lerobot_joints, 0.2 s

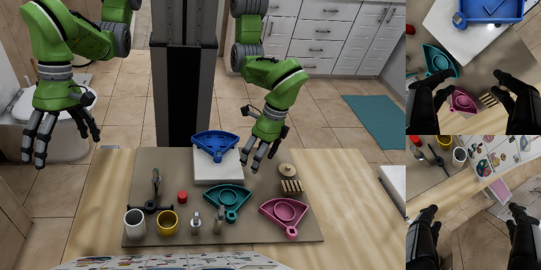R joints 8 -8 55 79 50 -135 70, 555 -266 1053, 34 -5 -94, 82 -47 32, 126, tips 18 -74 147, 18 74 147, -18 74 147, -18 -74 147. L joints 5 0 15 101 62 -142 9, 475 207 922, 11 -9 -99, -71 69 -14, 71, tips 18 44 146, 18 -43 146, -18 -44 147, -18 44 147. Torso joints 806. Base. Camera 985 -21 1497, -72 9 -68, 6 100 7
{"right_j1.pos": 8.2, "right_j2.pos": -8.1, "right_j3.pos": 55.4, "right_j4.pos": 79.0, "right_j5.pos": 50.2, "right_j6.pos": -134.6, "right_j7.pos": 70.2, "right_grip.pos": 100, "right_thumb_x.pos": 18.4, "right_thumb_y.pos": -73.9, "right_thumb_z.pos": 146.7, "right_index_x.pos": 18.4, "right_index_y.pos": 73.7, "right_index_z.pos": 146.7, "right_middle_x.pos": -18.4, "right_middle_y.pos": 73.7, "right_middle_z.pos": 146.7, "right_ring_x.pos": -18.4, "right_ring_y.pos": -73.7, "right_ring_z.pos": 146.7, "left_j1.pos": 5.1, "left_j2.pos": -0.3, "left_j3.pos": 15.1, "left_j4.pos": 101.2, "left_j5.pos": 61.9, "left_j6.pos": -142.3, "left_j7.pos": 8.8, "left_grip.pos": 57, "left_thumb_x.pos": 18.2, "left_thumb_y.pos": 44.0, "left_thumb_z.pos": 146.4, "left_index_x.pos": 18.4, "left_index_y.pos": -43.4, "left_index_z.pos": 146.2, "left_middle_x.pos": -18.4, "left_middle_y.pos": -43.8, "left_middle_z.pos": 146.7, "left_ring_x.pos": -18.4, "left_ring_y.pos": 43.9, "left_ring_z.pos": 146.7, "t1.pos": 805.7, "forward.pos": 0.0, "left.pos": 0.0, "turn_left.pos": 0.0}

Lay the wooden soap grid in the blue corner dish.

{"right_j1.pos": 8.2, "right_j2.pos": -8.1, "right_j3.pos": 55.3, "right_j4.pos": 79.0, "right_j5.pos": 50.2, "right_j6.pos": -134.6, "right_j7.pos": 70.2, "right_grip.pos": 100, "right_thumb_x.pos": 18.4, "right_thumb_y.pos": -73.8, "right_thumb_z.pos": 146.7, "right_index_x.pos": 18.4, "right_index_y.pos": 73.6, "right_index_z.pos": 146.7, "right_middle_x.pos": -18.4, "right_middle_y.pos": 73.6, "right_middle_z.pos": 146.7, "right_ring_x.pos": -18.4, "right_ring_y.pos": -73.6, "right_ring_z.pos": 146.7, "left_j1.pos": 7.7, "left_j2.pos": 1.8, "left_j3.pos": 12.0, "left_j4.pos": 102.0, "left_j5.pos": 57.4, "left_j6.pos": -137.4, "left_j7.pos": -6.7, "left_grip.pos": 57, "left_thumb_x.pos": 18.2, "left_thumb_y.pos": 44.2, "left_thumb_z.pos": 146.4, "left_index_x.pos": 18.4, "left_index_y.pos": -43.8, "left_index_z.pos": 146.2, "left_middle_x.pos": -18.4, "left_middle_y.pos": -44.4, "left_middle_z.pos": 146.5, "left_ring_x.pos": -18.4, "left_ring_y.pos": 44.1, "left_ring_z.pos": 146.7, "t1.pos": 805.7, "forward.pos": 0.1, "left.pos": 0.0, "turn_left.pos": 0.0}
